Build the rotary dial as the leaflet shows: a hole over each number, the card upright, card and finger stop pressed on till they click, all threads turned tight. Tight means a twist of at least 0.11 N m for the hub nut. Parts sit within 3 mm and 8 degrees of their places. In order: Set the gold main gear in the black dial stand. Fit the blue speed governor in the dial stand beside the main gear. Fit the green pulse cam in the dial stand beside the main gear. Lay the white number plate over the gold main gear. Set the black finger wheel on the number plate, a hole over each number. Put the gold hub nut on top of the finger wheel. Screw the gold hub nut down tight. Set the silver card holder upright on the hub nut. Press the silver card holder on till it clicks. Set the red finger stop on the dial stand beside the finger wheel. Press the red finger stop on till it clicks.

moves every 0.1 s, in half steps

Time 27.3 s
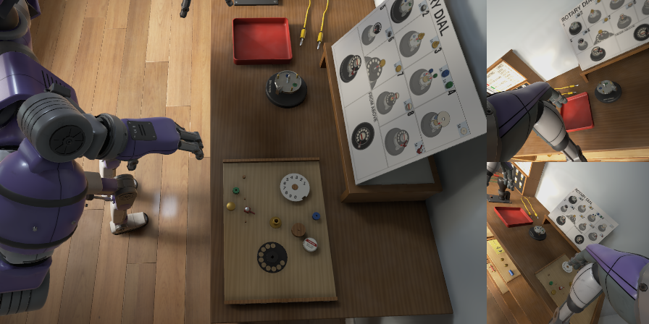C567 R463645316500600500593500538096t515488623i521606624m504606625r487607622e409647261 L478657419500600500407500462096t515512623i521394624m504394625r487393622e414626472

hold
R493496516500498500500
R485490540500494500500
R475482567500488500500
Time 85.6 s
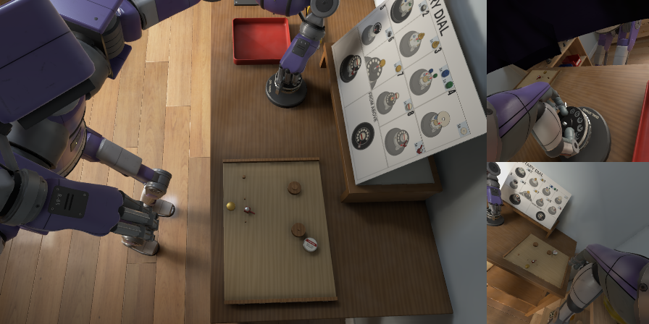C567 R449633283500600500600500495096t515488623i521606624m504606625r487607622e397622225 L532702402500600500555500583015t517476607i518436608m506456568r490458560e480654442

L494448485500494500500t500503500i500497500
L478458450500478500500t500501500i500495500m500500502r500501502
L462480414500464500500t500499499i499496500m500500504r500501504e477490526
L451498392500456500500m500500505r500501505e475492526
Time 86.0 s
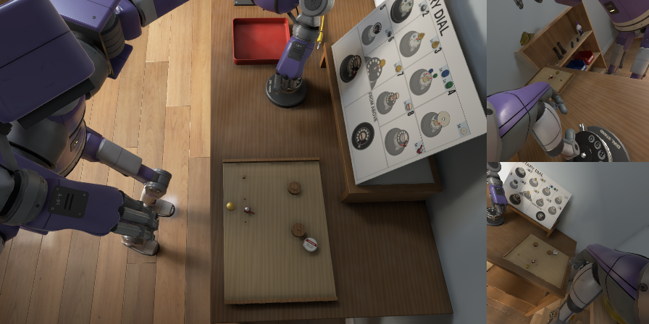C567 R449633283500600500600500495096t515488623i521606624m504606625r487607622e397622225 L528695391500600501542499591019t517477607i518431608m506456570r490459561e478651445

L449506387498452500500r500501504
L450508388498452500500t500499500m500500503
L449510385498452500500
L448510383498452500500r500500501
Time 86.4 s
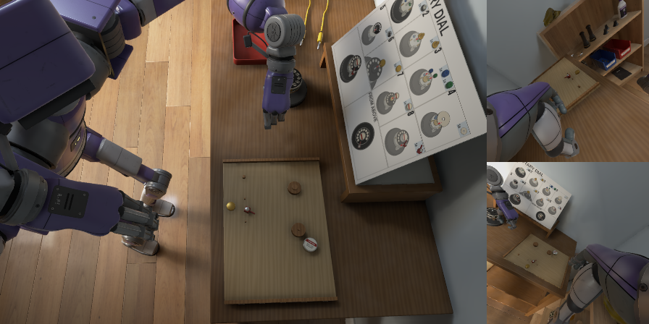C567 R449633283500600500600500495096t515488623i521606624m504606625r487607622e397622225 L516697363500600501502499600018t517476607i517430608m506456574r490460565e476651447

L448510383498452500500e527496473
L451508386498452499500e538492458
L448510383498452499500
L448510383498452499500
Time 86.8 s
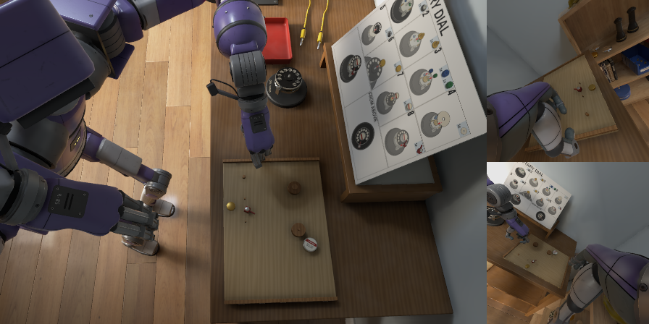C567 R449633283500600500600500495096t515488623i521606624m504606625r487607622e397622225 L505699338500600501467499594017t517476607i517430608m506456574r490460566e484650437

L449510387498452500500
L452510390498454500500
L455514395498458499500e548514370
L469524427498470499500e527518402
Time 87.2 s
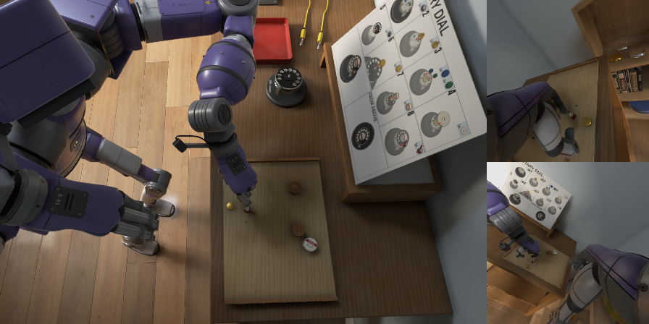C567 R449633283500600500600500495096t515488623i521606624m504606625r487607622e397622225 L496701317500600501441500581017t517476607i517430608m506456574r490460566e497653412

L480534457498482500500e511524440
L492524481500490500500
hold
L500502500
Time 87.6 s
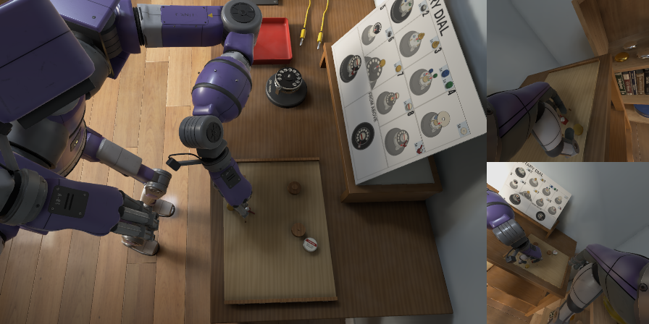C567 R449633283500600500600500495096t515488623i521606624m504606625r487607622e397622225 L493706312500600500434500575017t517476607i517430608m506456574r490460566e498657403

hold
hold
hold
L500518500t500498499i500502499
L500536502t500496499i500504499m500500498r500500498
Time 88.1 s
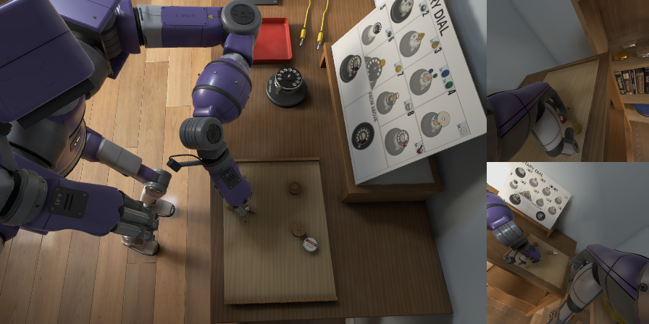C567 R449633283500600500600500495096t515488623i521606624m504606625r487607622e397622225 L493709312500600501434500575016t517475606i517431607m506456574r490460566e498658403

L500544502t500499500i500501500m500501500r500500499
L502540500r500500501
L500532500m500500501r500500501
L498522500
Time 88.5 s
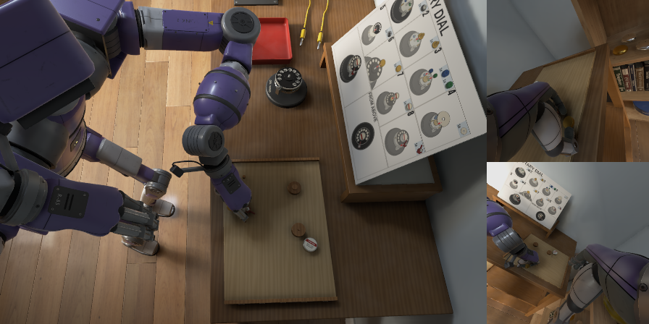C567 R449633283500600500600500495096t515488623i521606624m504606625r487607622e397622225 L493717312500600500434500575015t517474606i517432607m506457574r490460566e497663403

L500512500
hold
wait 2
Lt501495500i501505500
hold
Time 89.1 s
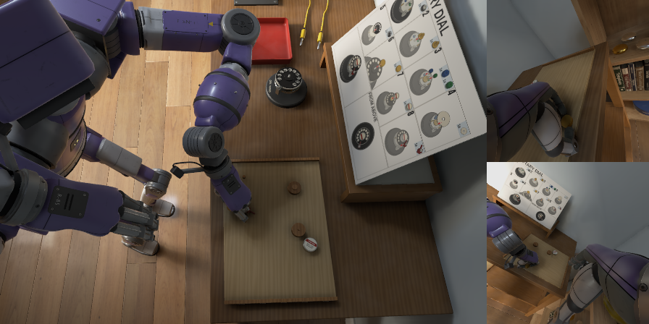C567 R449633283500600500600500495096t515488623i521606624m504606625r487607622e397622225 L493718312500600500434500575014t517474606i517433608m506456574r490460566e497664404

hold
Lt500498500i500505500
Lt500502500i500501500
Lt500500499i500503499m500500498r500500498
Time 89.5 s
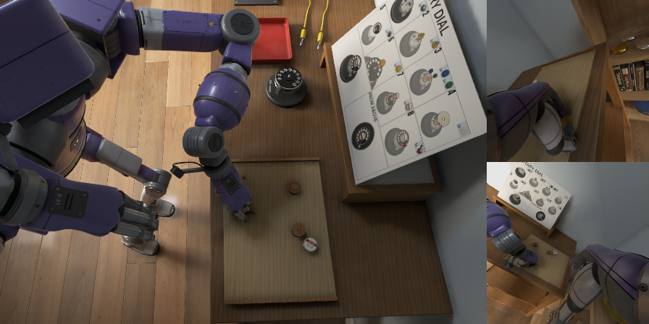C567 R449633283500600500600500495096t515488623i521606624m504606625r487607622e397622225 L493718312500600500434500575009t517471607i518437608m506456574r490460566e497664404

L500500500m500500497r500500497
Lt500496499i500503499m500500497
Lt500496499i500503499m500500497r500500497
Lm500500497r500500497
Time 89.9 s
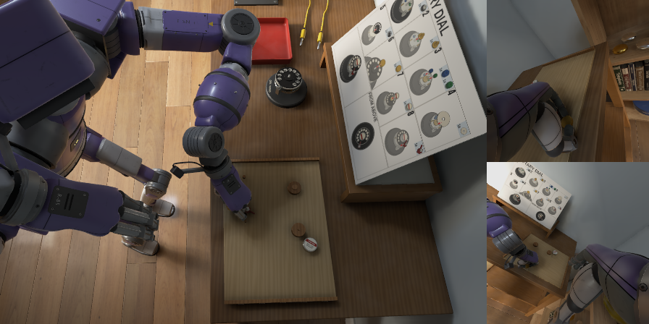C567 R449633283500600500600500495096t515488623i521606624m504606625r487607622e397622225 L493718312500600500434500575008t517470606i518438608m506456571r490460563e497664404

L500496500i501504499m500500497
L500490500m500500497r500499497
L500484500t500498499i500503499e504484501
L500482500r500499500
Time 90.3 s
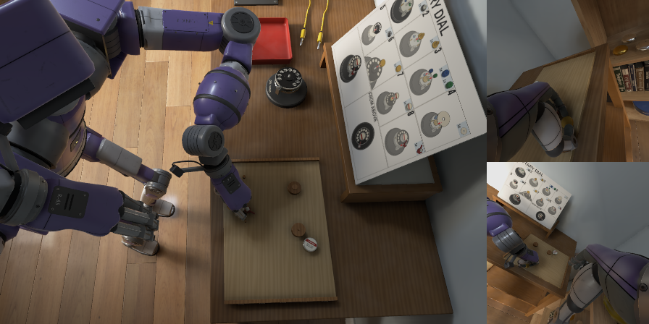C567 R449633283500600500600500495096t515488623i521606624m504606625r487607622e397622225 L493716312500600500434500575007t517470607i518438608m506456567r490459559e497662404

L500482500
L500480500m500500501
L500480500
L500480500
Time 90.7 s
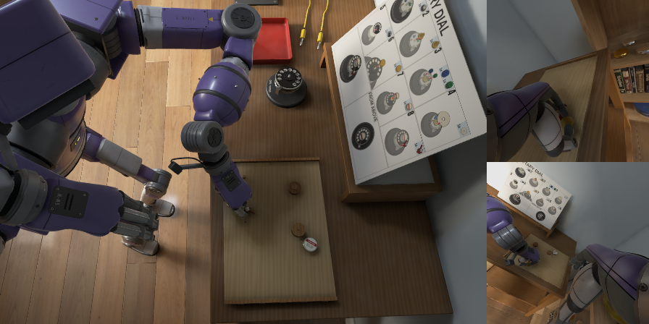C567 R449633283500600500600500495096t515488623i521606624m504606625r487607622e397622225 L493711312500600500434500575007t517470607i518438608m506456567r490458560e498660404

L500486500
hold
hold
hold
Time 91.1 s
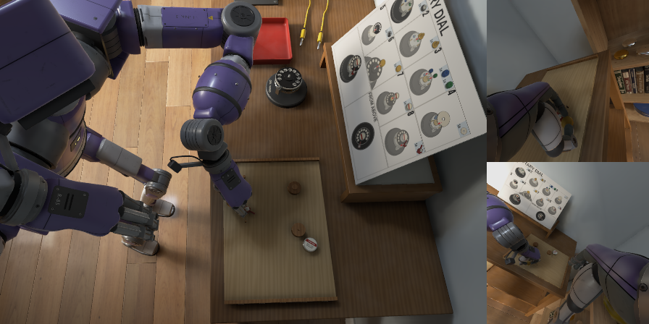C567 R449633283500600500600500495096t515488623i521606624m504606625r487607622e397622225 L493710312500600500434500575007t517470607i518438608m506456568r490458560e498659403

L503470503500498500500
L504442509500490500500
L513444532500470500500e501464512
L522460552500452500500e499472521
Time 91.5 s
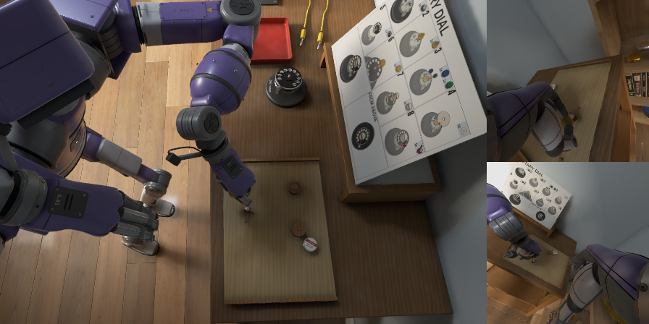C567 R449633283500600500600500495096t515488623i521606624m504606625r487607622e397622225 L495700315500600500426500567007t517470607i518438608m506456568r490458560e498654405

L527480564500442500500e497486521
L529492563500438500500e497496515
L532494567500436500500t500498498m500500499e496498517
L529496565502438500500i501504498r500500499e497500513
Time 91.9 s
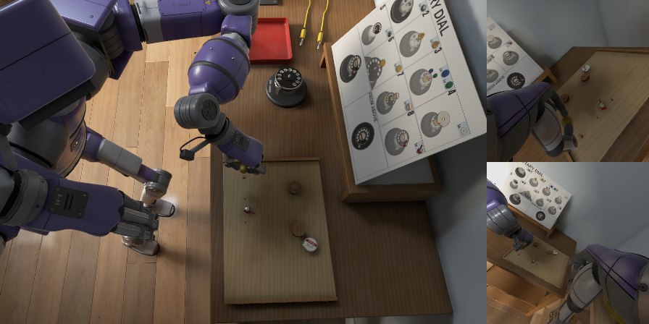C567 R449633283500600500600500495096t515488623i521606624m504606625r487607622e397622225 L501697329500600499404500528007t517469607i518438608m506456568r490458560e497652410

L529498565502438500500t500497498i501505498m500499498r500499498e497496513
L529500565502438500500t500496498m500499498r500499497e497476515
L529498565502438500500m500500497e497452513
L529496565500438500500m500500497r500499498e494446512
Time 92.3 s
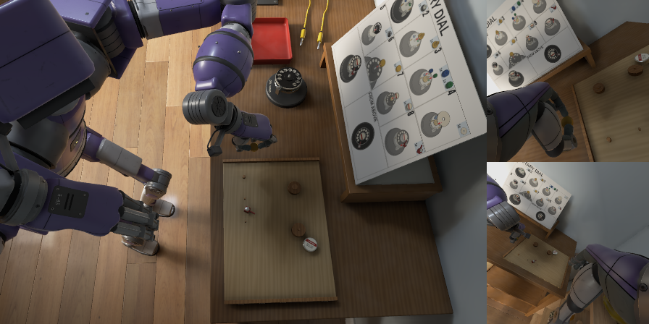C567 R449633283500600500600500495096t515488623i521606624m504606625r487607622e397622225 L508697346500600500403500475007t517469607i518438608m506456565r490457557e496647413

L527496566500438502500e493446512
L529496565500438502500e493446512
L529496565502438500500e488444511
L529496565502438500500e488448509
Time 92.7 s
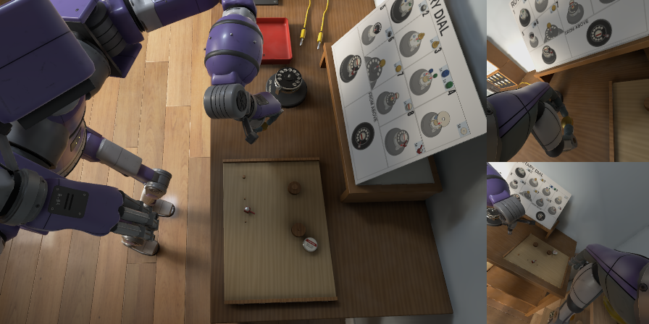C567 R449633283500600500600500495096t515488623i521606624m504606625r487607622e397622225 L515696360500600500426500433007t517469607i518438608m506456563r490457556e494635416

L529496563502438500500e487452507
L529494565500438500500e487458505
L529496565500438500500e490476509
L529496565500438500500t501497498e493496514
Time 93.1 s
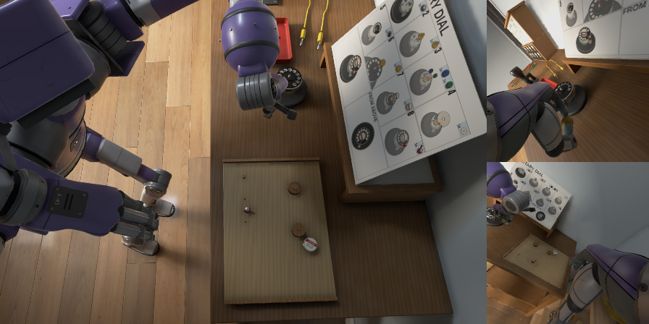C567 R449633283500600500600500495096t515488623i521606624m504606625r487607622e397622225 L521695374500600499465499406007t517469607i518438608m506456563r490457556e491626419

L529498565502438500500i501504498
L527496566502440500500t500499499i500503499m500500502r500501501
L528496567500438500500m500500503r500501502
L529496565500440502500m500500503r500501503e494500512
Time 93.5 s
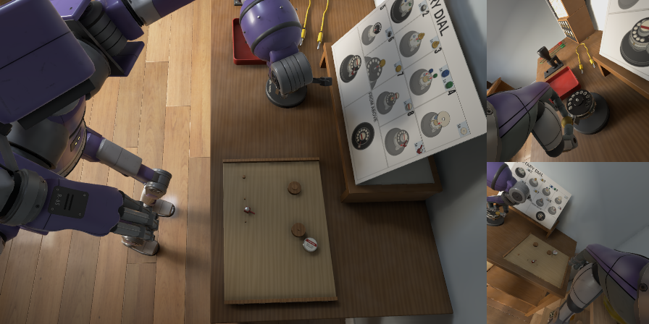C567 R449633283500600500600500495096t515488623i521606624m504606625r487607622e397622225 L527694387500600500506500400008t518469607i518438608m506456565r490457557e490629423

L529498563500440500500t500498498i501504498e497492503
L528498559502442500500t500497498r500500501e499500502
L521510546502456500500i501505498m500500499r500500499e502512501
L513522532502470500500t500496498m500500498r500500498e504514499
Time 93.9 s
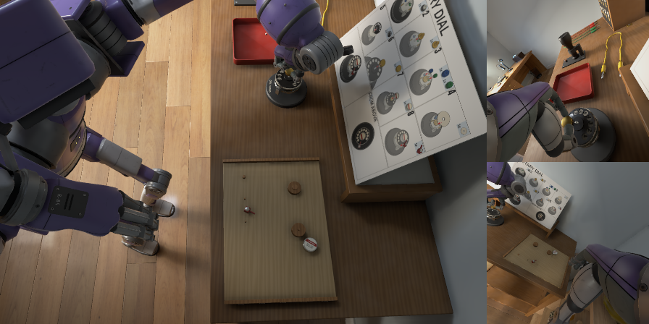C567 R449633283500600500600500495096t515488623i521606624m504606625r487607622e397622225 L533695401500600500549500413007t518469607i518438608m506456566r490458559e490629424

L506518515500486500500r500499498
Lt500497498m500500498r500499498
L500500500t500499499i500503499m500499500r499500500
Lm500500502r500501502
L500502500m500501503
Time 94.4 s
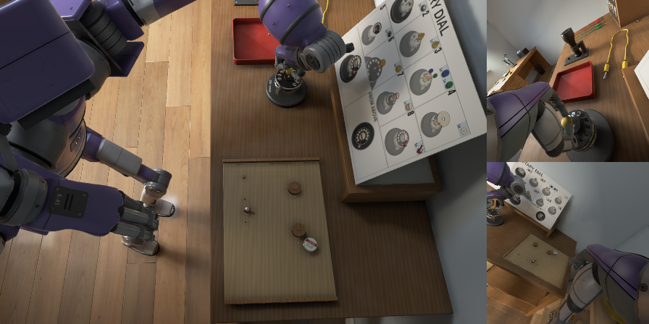C567 R449633283500600500600500495096t515488623i521606624m504606625r487607622e397622225 L533697402500600500552500415008t518469607i518438608m506455564r490458557e490631424

L500512502i501503498m500501503r500501502
L500520502
L502520500
L502514500
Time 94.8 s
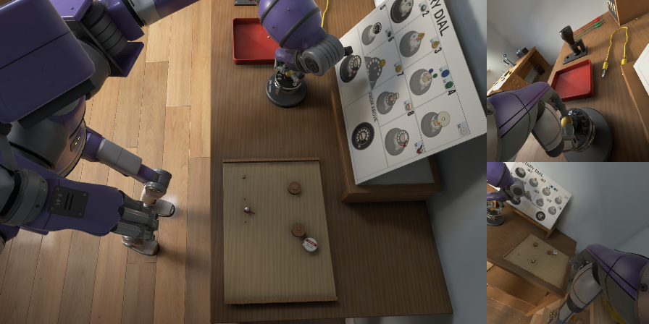C567 R449633283500600500600500495096t515488623i521606624m504606625r487607622e397622225 L533700402500600500552500414007t518470607i518438608m506456567r490459559e491632423

L500510500
hold
Lt500498499i500504499
Li500505499m500500499
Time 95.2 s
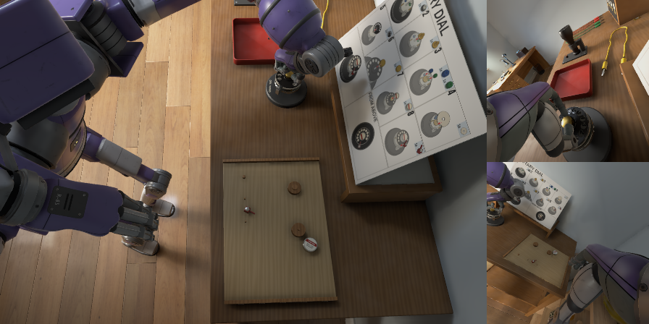C567 R449633283500600500600500495096t515488623i521606624m504606625r487607622e397622225 L533701402500600500552500414007t518469606i518438607m506456567r490459559e491632423

L498504500500506500500t500496499i501506498r500500499
L499502502500542500500t501492497i502510496
L500502502500582500500t500489495i502512494m500499498r500499498e481484531
L500502502500602500500m500499497
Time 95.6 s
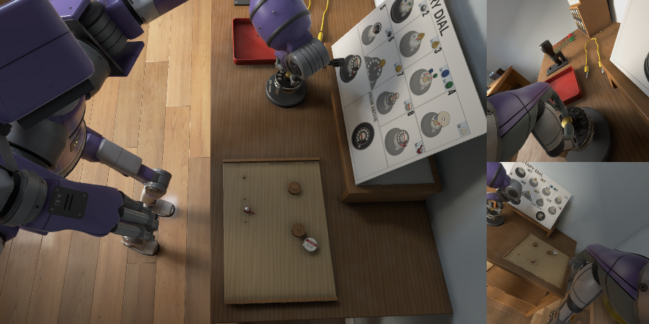C567 R449633283500600500600500495096t515488623i521606624m504606625r487607622e397622225 L533701402500600500513500401007t518469606i518438608m506455566r490458558e489631427

L500502502500606500500i502512494r500499498
L500502502500604500500m500500498e456514568
L500502500500602500500e450538575
L502502500500604500500
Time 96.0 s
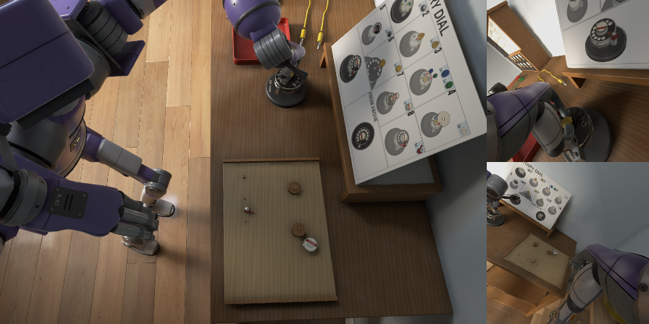C567 R449633283500600500600500495096t515488623i521606624m504606625r487607622e397622225 L534701402500600500447500415007t518469606i518438608m506455563r490457556e479634441

L502502500500604500500e430548578
L502502500500604500500
L500502500500606500500
L500502500500602500500
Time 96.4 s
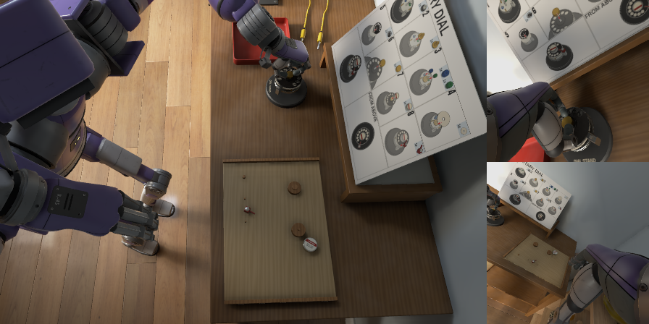C567 R449633283500600500600500495096t515488623i521606624m504606625r487607622e397622225 L534701402499600500401499487007t518469606i518438608m506455563r490457556e464643456

L500502500500600500500
L502502500500592498500
L502502500498586499500
L502502500498584500500
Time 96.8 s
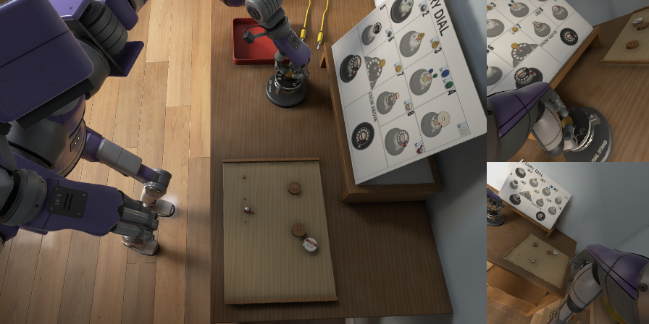C567 R449633283500600500600500495096t515488623i521606624m504606625r487607622e397622225 L534701402500600500411500546007t518469607i518438608m506455563r490457556e455647461

L500502500500582500500
L500502500500582500500
L500502500500590500500
L500502500500596500500
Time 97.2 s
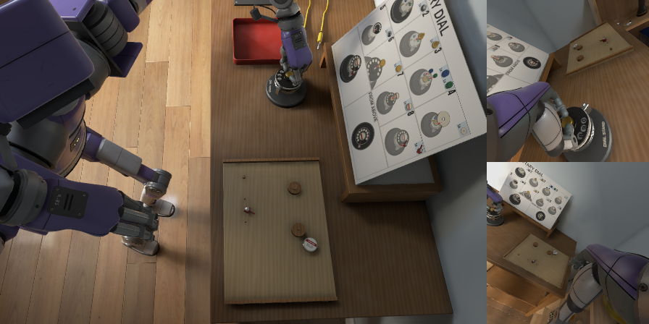C567 R449633283500600500600500495096t515488623i521606624m504606625r487607622e397622225 L534701402500600501466499594007t518469606i518438608m506455563r490457556e461645458

L500502498500598500500e571484453
L500502498500602502500
L500502498500604502500e578488431
L500502498500604502500
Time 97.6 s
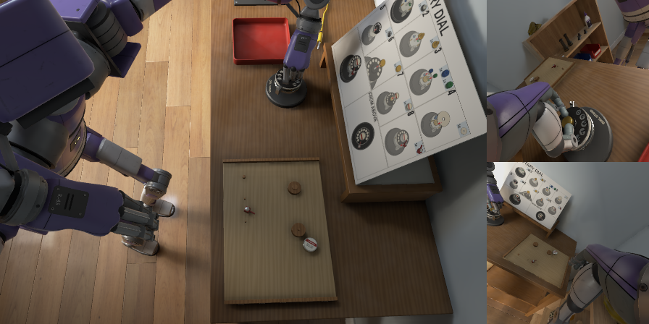C567 R449633283500600500600500495096t515488623i521606624m504606625r487607622e397622225 L534701402501600500540500592007t518469606i518438608m506455563r490457556e476643446

L500502498500604502500
L498502499500602502500e558494421
L498502499500568502500
L500502498500528502500
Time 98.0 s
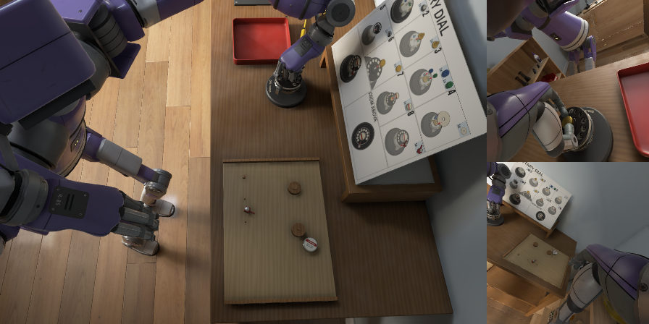C567 R449633283500600500600500495096t515488623i521606624m504606625r487607622e397622225 L533701402500600499585500553007t518469606i518438608m506455563r490457556e488642431

L500502498502506500500
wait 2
Lt499491496i502511494
Lt500496499i501505498
Lt500501500i500499500
hold
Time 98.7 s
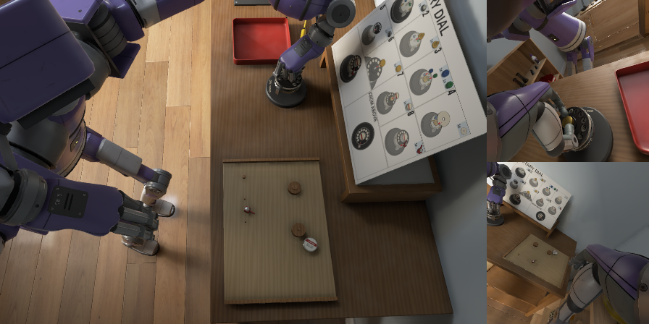C567 R449633283500600500600500495096t515488623i521606624m504606625r487607622e397622225 L533701402501600500585500552008t518470607i518438608m506455563r490457556e488642431

Lt500502500i500498500
Lt500503500i500497500
hold
hold
L500500500500498500500t499500500i499499500m500501505r500501504
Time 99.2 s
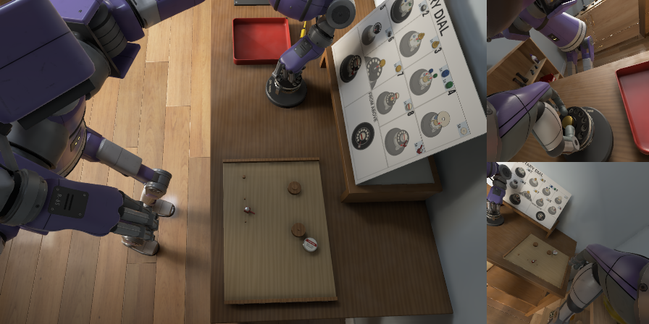C567 R449633283500600500600500495096t515488623i521606624m504606625r487607622e397622225 L533701402500600500585500552012t518473606i518435608m506455563r490457556e488642431

L502500500500466500500m500502507r500501505
L504502499500424500500m500501509r500501505
L504502501500400500500r500501505
L502500501498396500500m500499504r500501505e434500579
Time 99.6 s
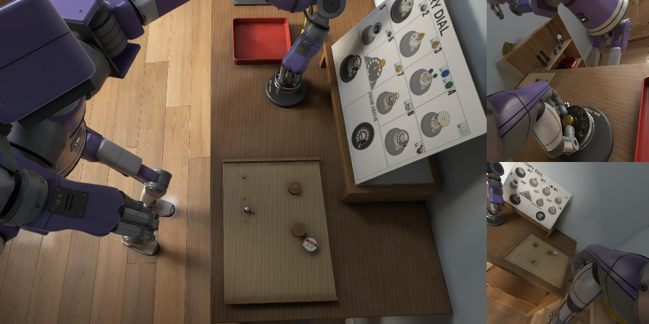C567 R449633283500600500600500495096t515488623i521606624m504606625r487607622e397622225 L534701401500600501553499585012t518472606i517434608m506457572r490459562e482643440

L501498504498394499500
L501500504500396498500
L500500502498398500500m500500501
L500498502498398499500
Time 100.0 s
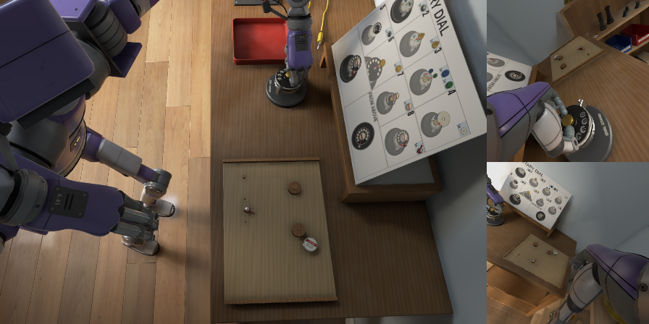C567 R449633283500600500600500495096t515488623i521606624m504606625r487607622e397622225 L534702402499600501477499597012t518472606i517434608m506456574r490459566e466644455

L499498502500404498500
L498500500498412499500
L498500500498418500500
L498500500500418500500
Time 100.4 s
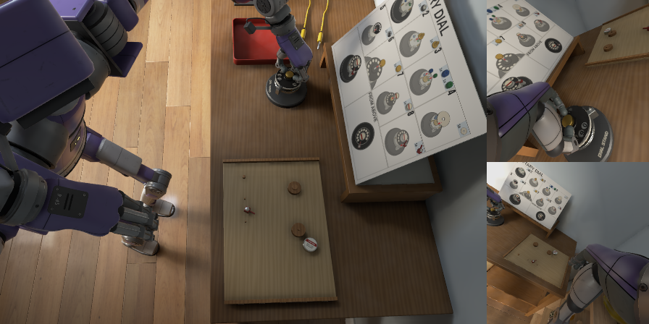C567 R449633283500600500600500495096t515488623i521606624m504606625r487607622e397622225 L534701402499600500421499561012t518472606i517434608m506456574r490459566e456647461

L500498500500416498500
L500498502500412498500
Re498500500 L499500502500406500500e537482481
L500500500500402500500
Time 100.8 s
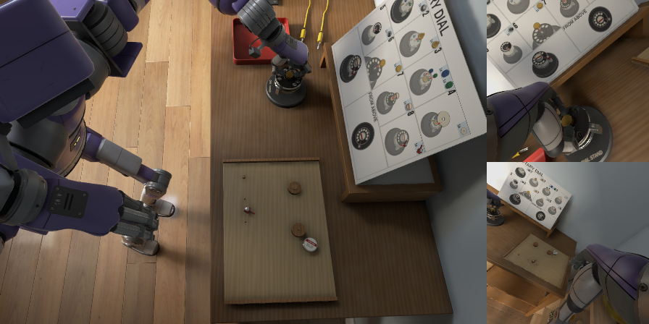C567 R449633283500600500600500495096t515488623i521606624m504606625r487607622e397622225 L533701403500600500400500508012t518472606i517434608m506456574r490459566e459646459

L500498502500398500500
L498502500500394502500e579470441
L498502500502394501500
L500500498502396501500e577476423
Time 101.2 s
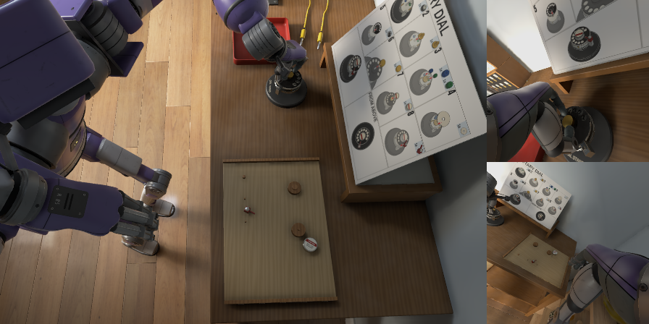C567 R449633283500600500600500495096t515488623i521606624m504606625r487607622e397622225 L533701403500600499423499437012t518472606i517434608m506456574r490459566e474640448

L498500499502396501500
L498500499502394501500
L497502497500394502500e547490430
L499502496500396502500e538476434
